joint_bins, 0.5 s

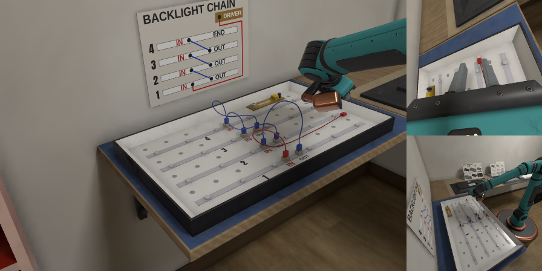R joints 38 0 112 -56 55 -67, 486 -519 119, -13 -75 -64, -87 40 -29, 31. Camera 276 534 554, 49 -72 -48, -84 -53 -7

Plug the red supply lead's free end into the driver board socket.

134 148 123 123 139 94 71
